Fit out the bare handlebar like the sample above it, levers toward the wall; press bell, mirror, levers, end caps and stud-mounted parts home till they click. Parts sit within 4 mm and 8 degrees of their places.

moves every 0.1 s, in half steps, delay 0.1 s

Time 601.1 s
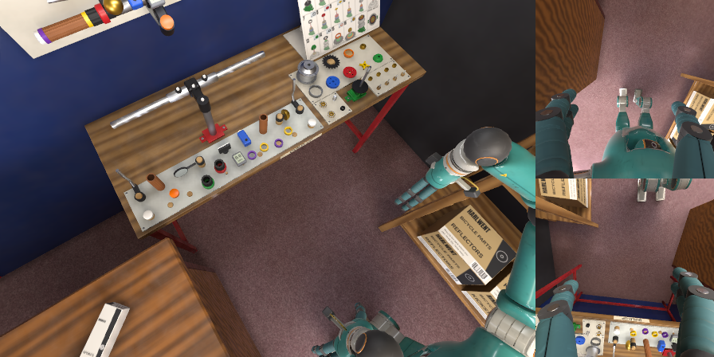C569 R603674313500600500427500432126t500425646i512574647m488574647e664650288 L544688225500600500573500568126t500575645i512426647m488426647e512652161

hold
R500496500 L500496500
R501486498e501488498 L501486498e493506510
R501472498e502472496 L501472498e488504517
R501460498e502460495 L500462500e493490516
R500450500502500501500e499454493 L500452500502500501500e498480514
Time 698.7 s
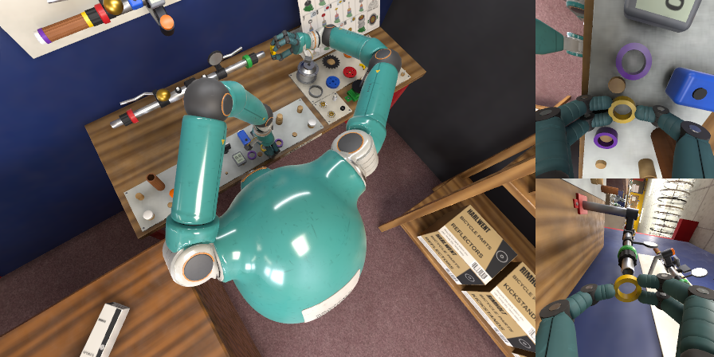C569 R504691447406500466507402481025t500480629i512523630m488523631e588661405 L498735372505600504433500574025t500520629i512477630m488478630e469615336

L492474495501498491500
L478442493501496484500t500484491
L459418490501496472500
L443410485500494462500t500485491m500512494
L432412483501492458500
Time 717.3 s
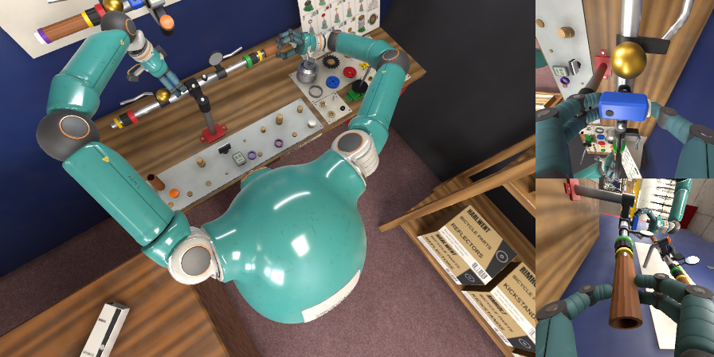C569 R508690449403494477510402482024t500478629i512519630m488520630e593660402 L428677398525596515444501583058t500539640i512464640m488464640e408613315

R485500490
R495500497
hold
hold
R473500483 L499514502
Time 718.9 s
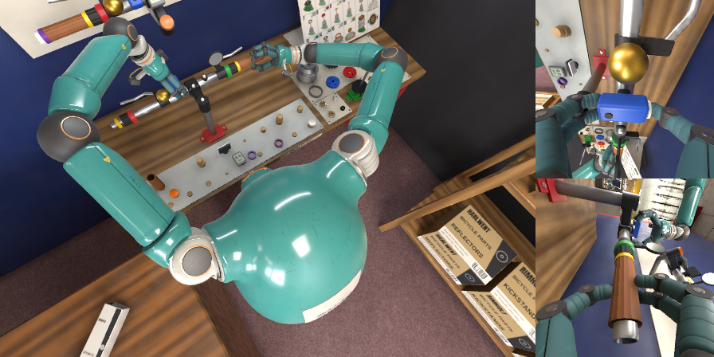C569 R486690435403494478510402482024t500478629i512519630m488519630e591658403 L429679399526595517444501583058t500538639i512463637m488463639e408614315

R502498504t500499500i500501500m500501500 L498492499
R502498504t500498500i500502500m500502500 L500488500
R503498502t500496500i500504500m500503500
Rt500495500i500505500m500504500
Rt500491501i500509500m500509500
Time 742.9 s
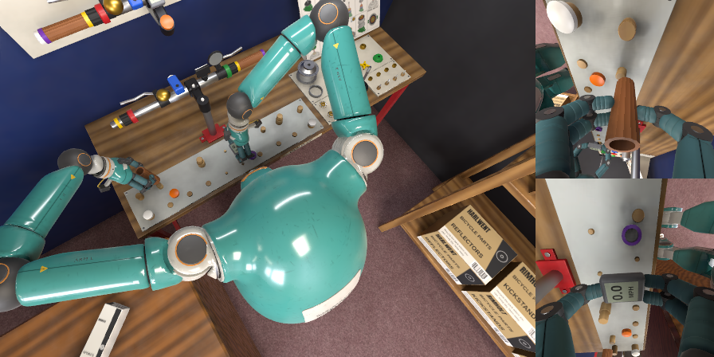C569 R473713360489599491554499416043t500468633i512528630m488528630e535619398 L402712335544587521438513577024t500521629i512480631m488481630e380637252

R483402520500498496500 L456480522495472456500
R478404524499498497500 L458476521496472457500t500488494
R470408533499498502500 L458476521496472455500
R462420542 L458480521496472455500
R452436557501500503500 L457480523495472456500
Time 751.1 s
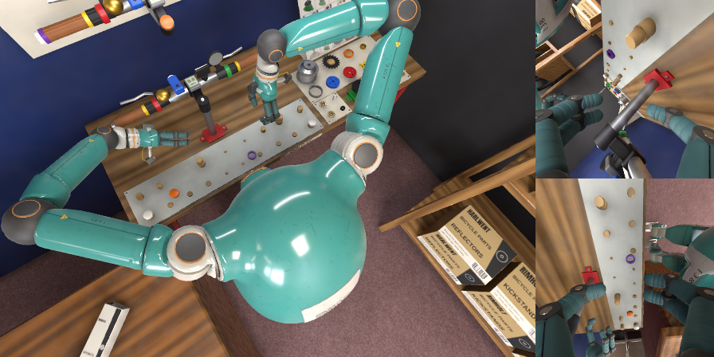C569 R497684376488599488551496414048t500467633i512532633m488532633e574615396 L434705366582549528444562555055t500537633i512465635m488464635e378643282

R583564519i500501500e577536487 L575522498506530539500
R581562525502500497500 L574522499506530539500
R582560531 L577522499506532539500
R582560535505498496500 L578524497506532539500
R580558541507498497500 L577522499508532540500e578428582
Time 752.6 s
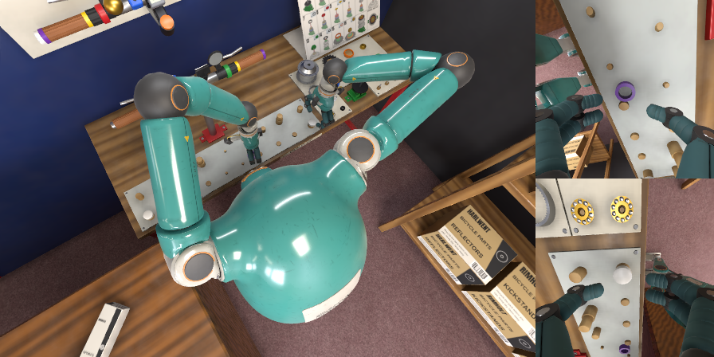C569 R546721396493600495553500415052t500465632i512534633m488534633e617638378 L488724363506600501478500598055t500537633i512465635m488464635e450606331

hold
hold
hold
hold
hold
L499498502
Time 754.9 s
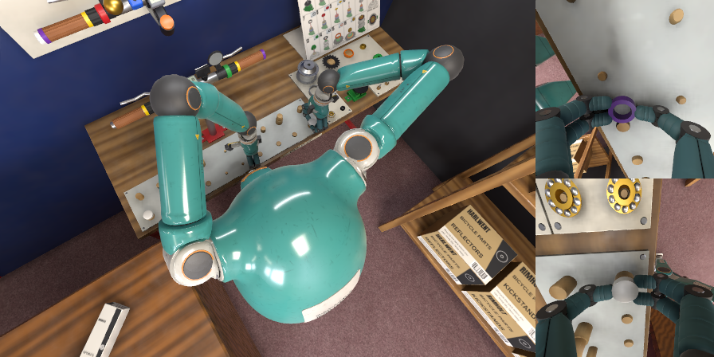C569 R545732397493600496553500415021t500480627i512518629m488517628e613638384 L487735363507600501479500598026t500520629i512477629m488478630e454613336

Lt500482489i500515494m500515493
Rt500511496m500492497 Lm500514493
Rt500510496i500489496 Lt500483490i500514495
R499496502t500509496i500490496m500493497 L498500499499498497500
R497474505497502501500t500509496i500491496 L484484499498492492500
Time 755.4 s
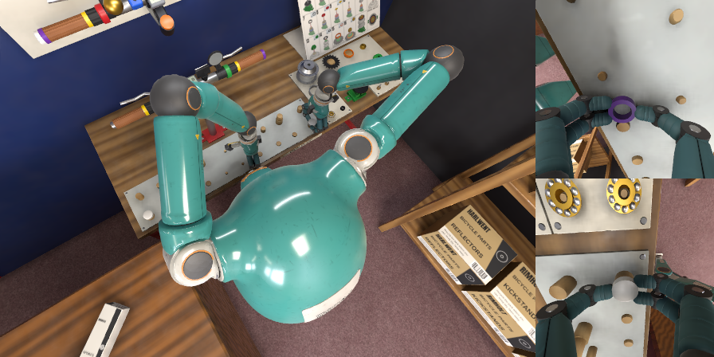C569 R545732396493600496553500415021t500479628i512518630m488517630e613638384 L487735363507600502479500598026t500520629i512477629m488478630e454613336

R493452512491506504500m500494498 L465468499496486483500
R480450528479516508500t500508497i500491496 L444464498494476472500
R469462542465522511500 L431474497491470466500t500484491i500513495m500513494
R463466550458526514500m500495498 L424478497489468462500
R463468550457528515500e457488534 L426478498490468460500
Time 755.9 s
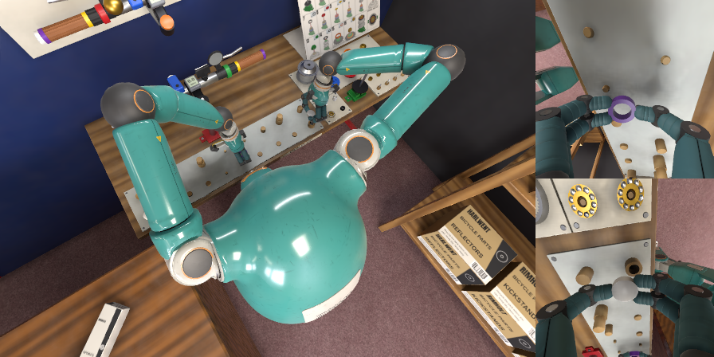C569 R541722402487597481544489411022t500479629i512518630m488517630e611637385 L477729362526597500463510592025t500520629i512477630m488477630e427614329

R465468549457528515500e453490537 L426478493490468463500t500485491
R465466549458528514500e455504538 L424478492490468463500
R467470548458528514500t500508497i500492497e456510536 L423478494490468463500
R467470548457528515500 L418478495491466461500
R465468549460528515500 L415476491493466462500t500486492i500512495m500512494
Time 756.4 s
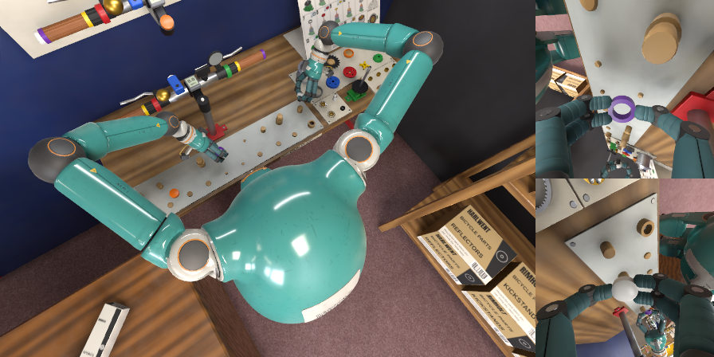C569 R531713415466580451524457413022t500479629i512518630m488517630e599637395 L457722361558582504445535576025t500520629i512477630m488477631e392630307

R466470547460528515500i500492496 L412478489491468461500
R466470547460528515500 L409476490493468462500
R467472545458528514500 L406474488493468462500
R467470545457528515500t500507497 L403474486493468462500
R467470545458528514500t500509496i500491496m500494498 L400474486495470464500
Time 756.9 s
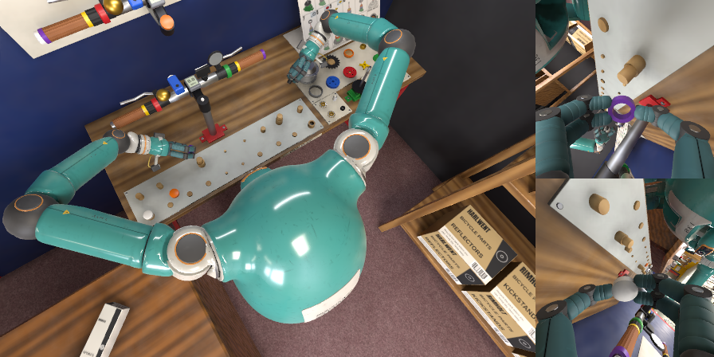C569 R521704427442552437511429431022t500479629i512518631m488517630e587644403 L433715359579557521442561554025t500520629i512477630m488477631e378643282

R467470545458528514500t500508497m500495498 L398472485496470465500e492518452
R467470545460528515500i500492496 L401470487496470465500
R468472543459528517500t500509496i500491496m500494497 L401470492495468466500
R466472542457528515500t500510495i500490495m500493497 L402468497494468465500
R467472541461526513500t500511495i500489495 L404464503495468464500
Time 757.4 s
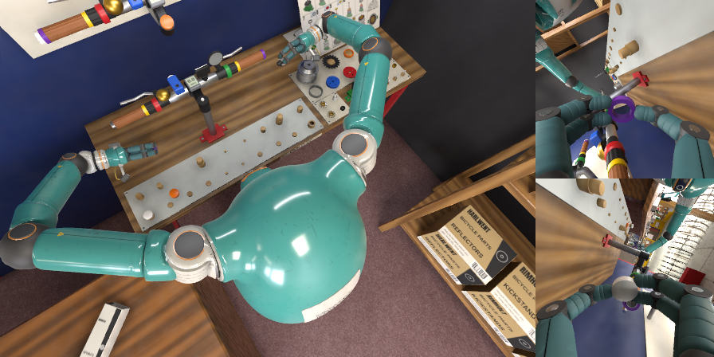C569 R511695440421518442508408461022t500479629i512518630m488517630e578655408 L406706356585531544453581535025t500520629i512477630m488477631e376649269

R474478533468522510500 L408462508496468462500
R485488519481512507500t500509496i500490495m500494497 L409458516496466462500
R496496507493504503500t500507497i500492496m500495498 L416456520495468464500
L429460522494472468500
L446470518497478475500
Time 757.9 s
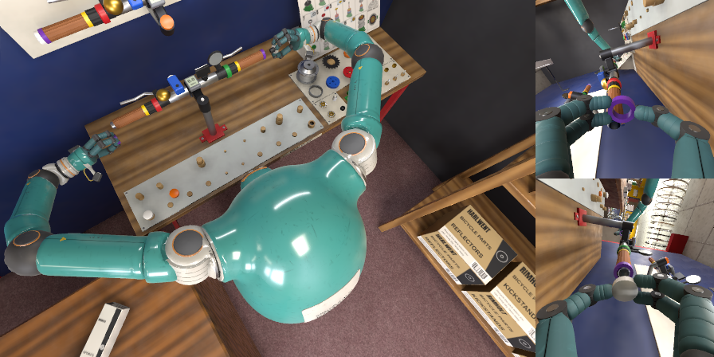C569 R505690447412498453511402482022t500479629i512518630m488517630e575661409 L380694360574506567476595519025t500520629i512477630m488477631e375654267

L471482512500486486500
L491494504
hold
hold
hold
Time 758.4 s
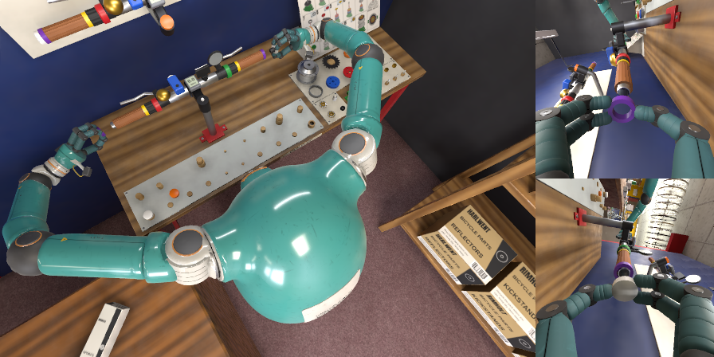C569 R505690447412498453511402482022t500479629i512518630m488517630e576661409 L373690363566498575486598515025t500520629i512477630m488477631e375655267

R484500495500502500500t500509496i500491495m500494497 L520502513500504500500e500496512
R470500488t500513494i500488494m500491496e497484501 L537504524500506500500e500494519
R471500486t500513493i500487493 L533502523
R475500487t500515493i500486493m500489495 L519500515500502500500
R476502485t500514493 L511502509
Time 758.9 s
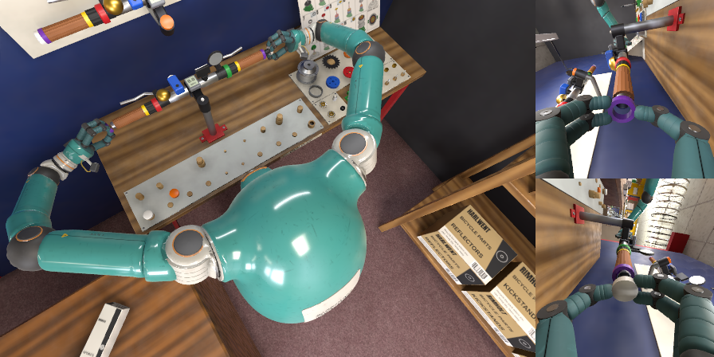C569 R500690445411498454511402482021t500479629i512518630m488517630e575658409 L378690367568498573486598516025t500520629i512477630m488477631e375654270

R475498484 L504500509500506500500
R483500489 L504500509500518500500
L509500508500528500500
Rt500516492i500485493m500488495 L511500509500526500500
Rt500518490i500483492m500486493 L512500507500518500500
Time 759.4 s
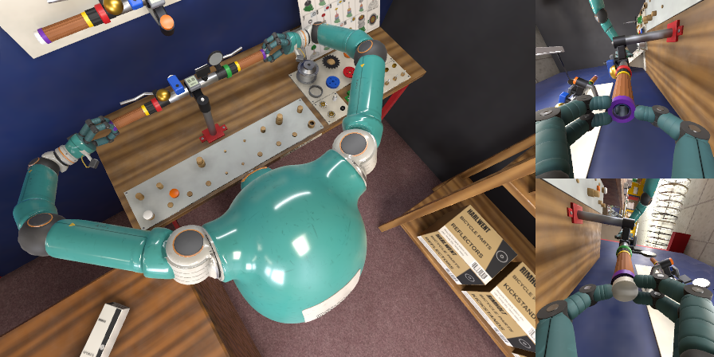C569 R497690443411498454511402482021t500479629i512518630m488516630e576657408 L381690369578498562489598517025t500520629i512477630m488477631e376657277

Rt500520489i500482491m500485492 L508500503500510500500
Rt500519489
L505500503
Rt500519490m500486493 Lt500485491i500512496
Rt500514493i500486494m500489495 Lt500489493i500509497m500509496
R497500498t500505498i500495499m500496499 L502500501t500496498i500503499m500503499
R500500500t500499500i500500501m500501500 L497500498t500501500i500499500m500499500
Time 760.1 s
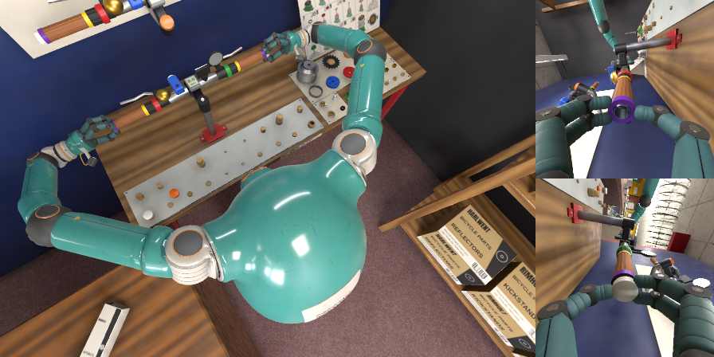C569 R497690443411498454511402482020t500479629i512518629m488516630e576657408 L382690369582498557490598518025t500520629i512477630m488477630e377660283

Rt500498500i500502500m500502500 Lt500502500i500498500m500498500
Rt500497500i500503500m500503500 Lt500504500i500496500m500497500
Rt500497500i500504500m500504500 Lt500505501i500496500m500496500
Rt500492501i500509500m500511500 Lt500510500i500493500m500493500
Rt500494501i500510501 Lt500508501i500496500m500495500
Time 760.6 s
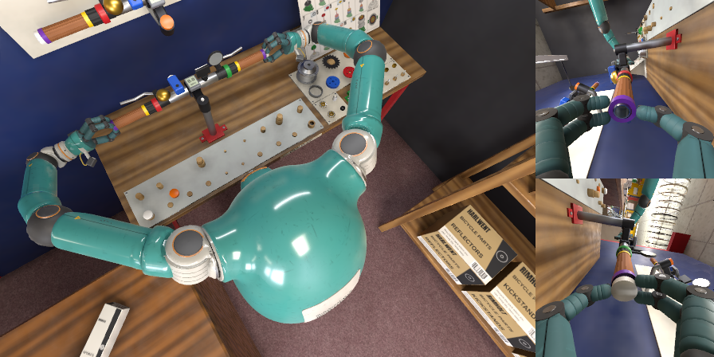C569 R497690443411498454511402482027t500475629i512520630m488519630e576657408 L381690369582498557490598518032t500523629i512474630m488474631e377660283

Rt500497500m500507500 Lt500506500
Ri500503500
Ri500499500
R503500502
R517502511
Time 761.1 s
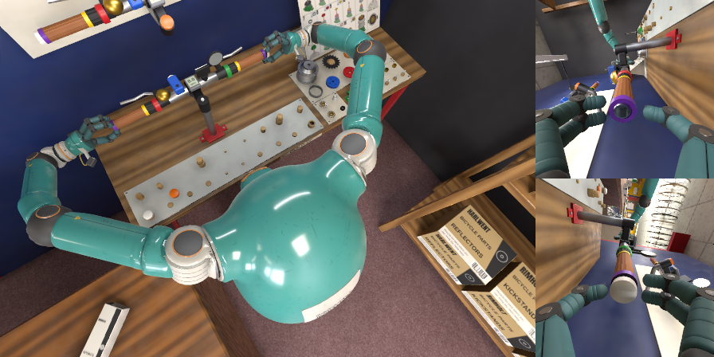C569 R497690442411498454511402482041t500471629i512529630m488528630e576657409 L381690369582498557490598518045t500531630i512470630m488470631e377660283

R528508520
R522526518
R507542511
R493534500
R485512493
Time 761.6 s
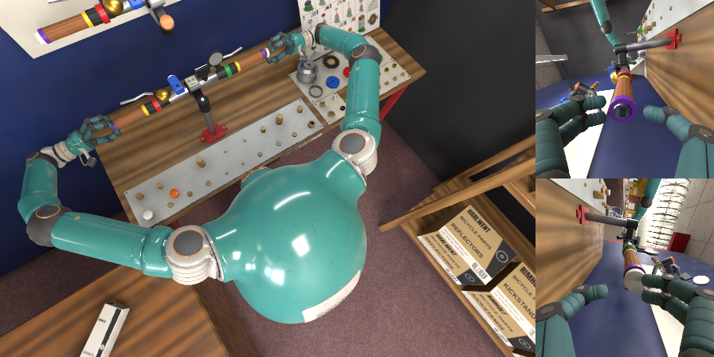C569 R501695446411498454511402482040t500471629i512528630m488528630e573663409 L381690369582498557490598518045t500532630i512470630m488470631e377660283

R480500487
R473500483m500500501
R468500480500500500500i500501502
R461502475i500502503
R461504475i500503505m500502503
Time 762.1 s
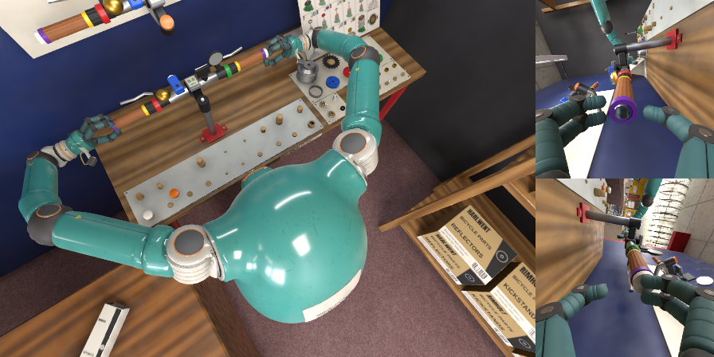C569 R498696445411497455512402482039t500471629i512526627m488527628e574663409 L382690369582498557490598518045t500532630i512470630m488470631e377660283

R467504477m500502504
R477504483i500504508m500503505 L493502496
R485504490i500505509m500503506e492492502
R486504491m500503506
Ri500505508m500503505
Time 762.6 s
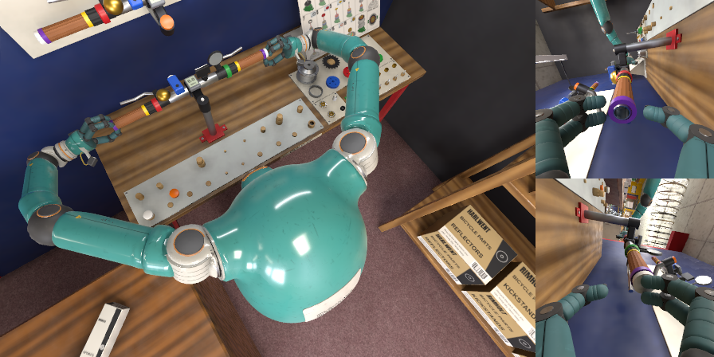C569 R499696445411496454513402483039t500471629i512527628m488527629e573663409 L382690369582498557490598518045t500532630i512470630m488470631e377660283

R480500487
hold
R480500487t500499500i500507506m500505503
R486500491i500508506
R495500497
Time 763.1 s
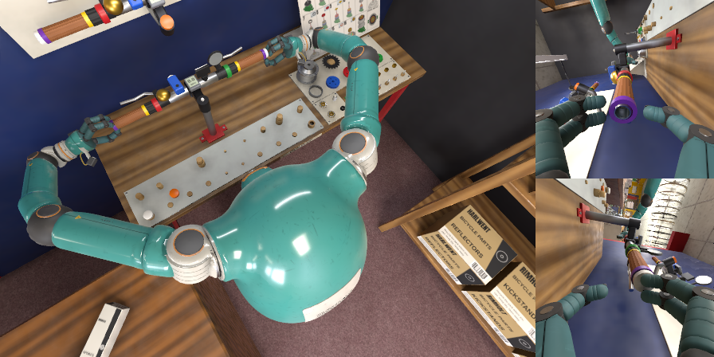C569 R499697445411497454512402483040t500471629i512527631m488528632e573663409 L382690369582498557490598518045t500532630i512470630m488470631e377660283

R502498501i500508505m500505501
R507496504i500508503
R505498503m500499498
R502500501i500505500m500497497
R502500501i500499498
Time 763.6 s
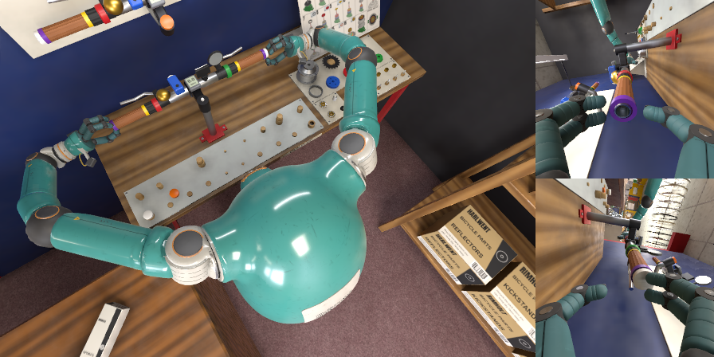C569 R500697446411498454512402482046t500470629i512535635m488532633e572664409 L381690368582498557490598518045t500532630i512470630m488470631e377660282

Ri500495496
Ri500494496
hold
L500502496t500503502i500497502m500497502
L507506471500502504500
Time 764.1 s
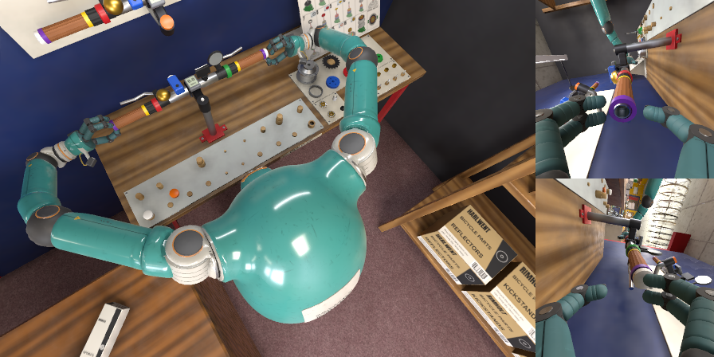C569 R501697446411498454511402482043t500470629i512530631m488530631e572664409 L381690368582498557490598518045t500532630i512470630m488469631e377660283

L512510444499506513500t500503502i500497502m500497502
L514512433497514527500
L515512439498520541500
L518514442497522546500
L517514442496524547500e505450463
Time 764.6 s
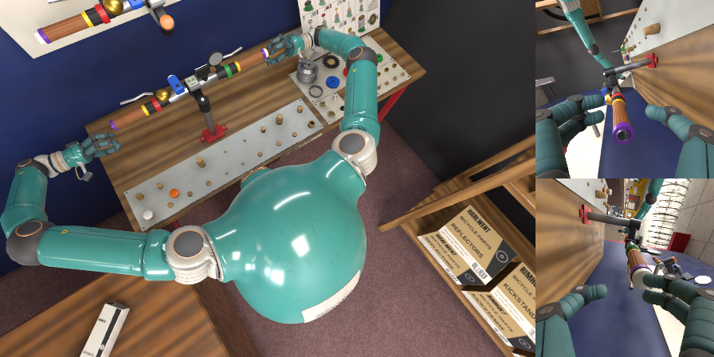C569 R501696446411498454511402482043t500470629i512530631m488530631e572664409 L385694354586519548469593519051t500535632i512467633m488467633e376653272

L517518442496524547500e506452464
L517520442496524547500
L519524441496524547500
L517530440494524546500
L518534438494524546500
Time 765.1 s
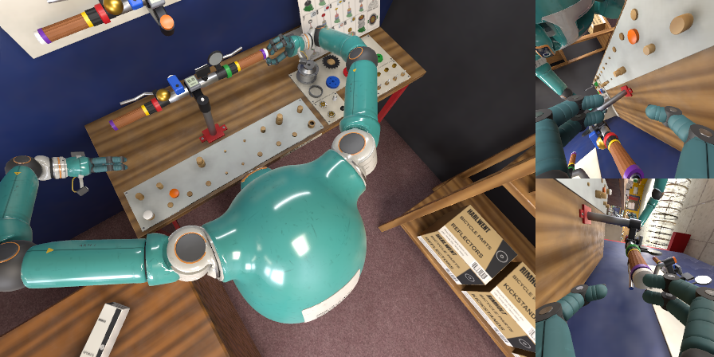C569 R501697446411498454511402482043t500470629i512530631m488530631e572664409 L390700337577557528437572527051t500535632i512467633m488466633e378641260

L520534439496524547500
L520534439496522547500
L520534442496522547500
L521534445498524548500
L520534446499524547500
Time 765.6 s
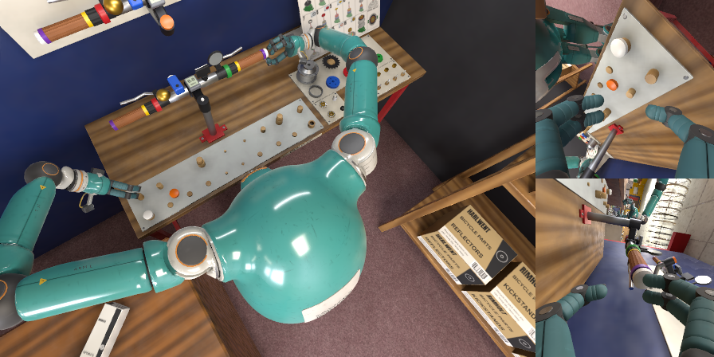C569 R501697446411498454511402482043t500470629i512530631m488530631e572664409 L394710320549586512418541541051t500535632i512467633m488466633e382637245

L521534445499524547500
L521532447499522547500
L521530452501520543500
L518526460501518536500
L509514478501512522500
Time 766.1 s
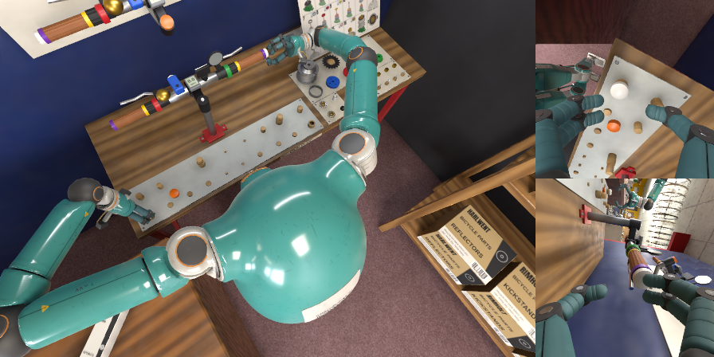C569 R501697446411498454511402482043t500470629i512530631m488530631e572664409 L399719306511599507419505559051t500535632i512467633m488466633e387638232

L503504492
hold
hold
hold
L503516502t500491498i500508498m500508498
L507532504497500501500t500487498i500512498m500512498
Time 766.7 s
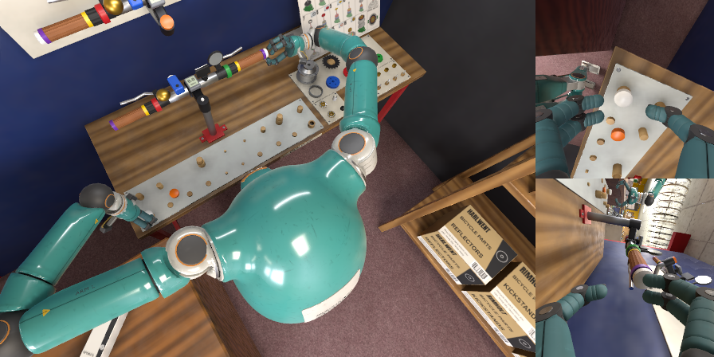C569 R501697446411498454511402482043t500470629i512530631m488530631e572664409 L400721304505600507421500561051t500535632i512467633m488466633e388638230

L507538504
L505536503500498500500t500492499i500511499m500510499
L503532502t500495499i500506499
L502526501i500505500m500505500
L502516501t500502499i500501499m500501499
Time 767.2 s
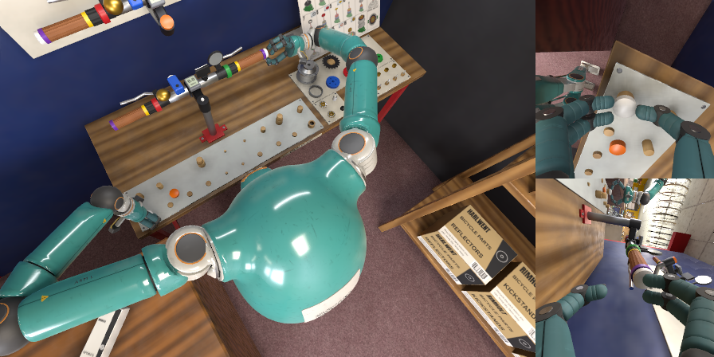C569 R501697446411498454511402482043t500470629i512530631m488530631e572664409 L401730305505600506421500561024t500522630i512481631m488480631e385638235

Lt500500499i500503499m500502499
Lt500497499i500504499m500504499
Lm500504499
Lt500495499i500504499m500504499
L500502500t500494498i500505499m500505499
hold
Lt500493497i500506498m500506498
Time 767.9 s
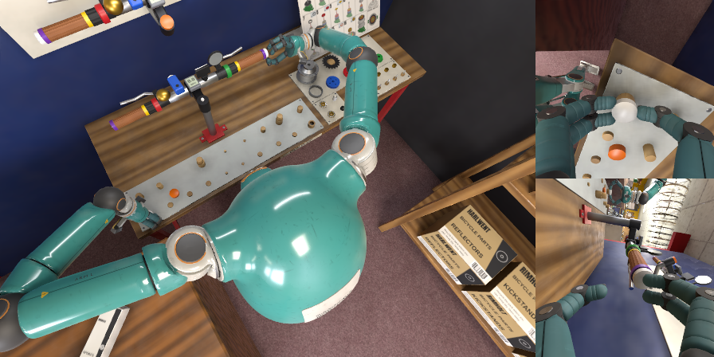C569 R501697446411498454511402482043t500470629i512530631m488530631e572664409 L401731305505600506421500561023t500522629i512482630m488482630e384639237

hold
Lt500492497i500506498
R502500497t500497501i500503501m500503501 L500498500m500506498
R518504476504496498500t500495503i500505504m500505504 L497476505500500496500i500507498
R531508451511492498500 L491452514499496490500t500491496i500508497m500507497
R520504427523484493500i500503502 L481448530502486475500t500491496m500508496
R497504411536476487500 L470456547504480460500t500490496m500509496
R484502402543472485500e532430483 L464462557504478453500t500490495i500509496
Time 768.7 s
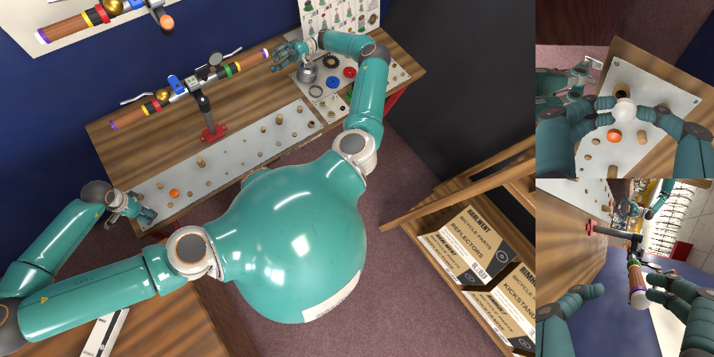C569 R505698436414505448510404474052t500465632i512534634m488535634e581658407 L400724308514599506418508557022t500521629i512482630m488482631e385638235

R480502400541470483500t500499501e523432482 L464464557504478453500m500509496
R477502398541468483500e518442483 L466464557504476453500t500489495i500510496e485494554
R470504398541468483500 L467466555504476453500i500510495m500510495e484496559
R458504402540470485500 L465462559504476453500e484504559
R447510405538470484500 L467468555502476452500
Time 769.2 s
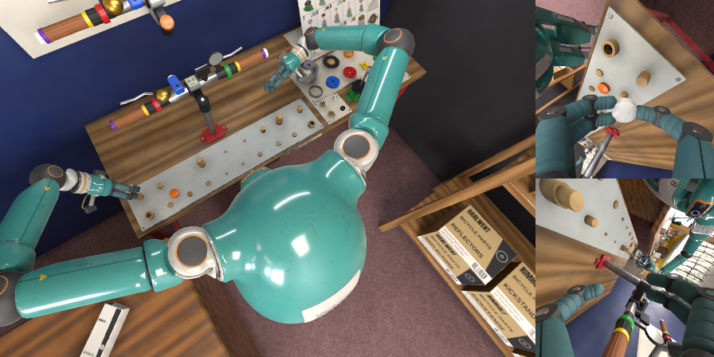C569 R500699408434539436509419441053t500464633i512535634m488535634e587641402 L391713324553583517419543540022t500521629i512483630m488482630e381637248

R438512407534470484500 L466468557504476453500
R431512411533472485500 L466466557506476454500i500509496
R426516418531474484500e404456513 L467466555504476453500m500509496
R420518421528476485500e384452507 L469466556504476453500
R418520424527476487500 L469468556504476453500
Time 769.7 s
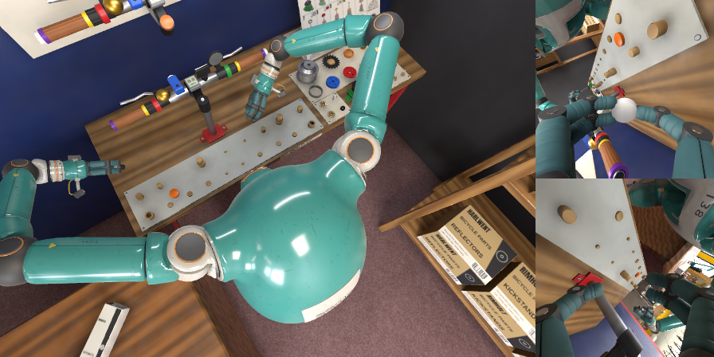C569 R483703384459568439518441422053t500464633i512535634m488535634e572630404 L383703340579552533439575525022t500521629i512483630m488482630e377643264

R417520426526476488500 L467468555504476453500
R417520426526476488500 L469466556504476453500
R417520426528478489500 L472468556504476453500
R418522424529478492500 L473470549502478456500
R418524424528476494500 L478474543503480462500
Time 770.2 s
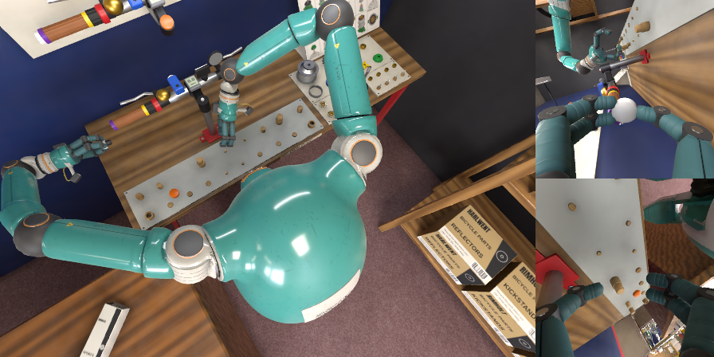C569 R461709364481586452531459414053t500464633i512535634m488535634e535620399 L375693356584514552473595518022t500521629i512483630m488482630e376656278

R418526424529476495500 L487484525502488478500
R418526424529476495500 L495496508
R419526425530476498500
R422528425530474498500
R421528424530474498500
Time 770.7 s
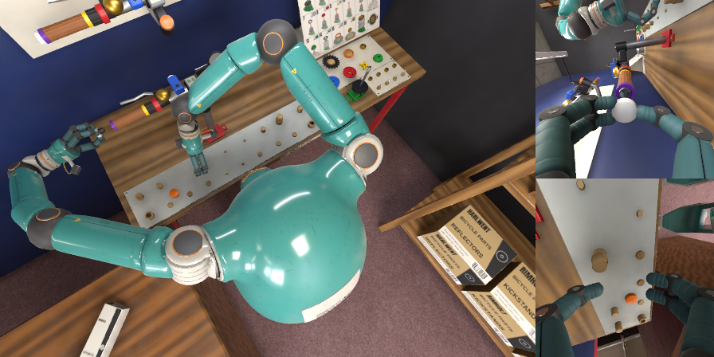C569 R438716344495597475549481415053t500464633i512535634m488535634e501618375 L371689362580499560489598517022t500521629i512483630m488482630e377661281

R421528426527476498500e416538378
R434526437524480499500e438540392
R448520451520484498500
R470512472512490500500 L502500501
hold
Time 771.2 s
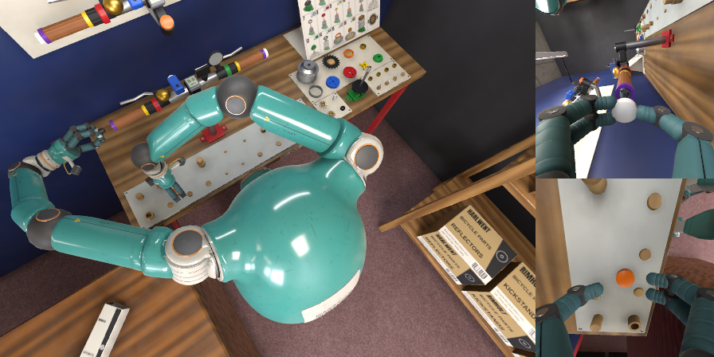C569 R419724327501600499566498425053t500464633i512535634m488535634e481629347 L371690362580499560489598517022t500521629i512483630m488482630e376661281

hold
R502500501
hold
hold
R502516501t500509496i500491497m500492496
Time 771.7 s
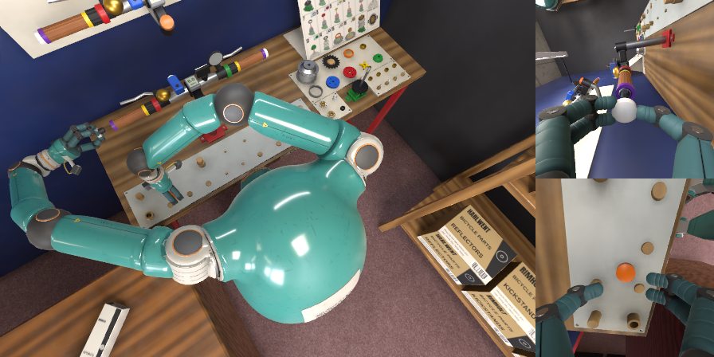C569 R418724326500600500567500426053t500464633i512535634m488535634e481629345 L371689362580499560489598517022t500521629i512483630m488482630e376661281

R503532502t500512496i500488497m500488496
R504540500i500489497
R502536501
R500532500t500506500i500494500m500495500
R500526500t500505500i500495500m500495500
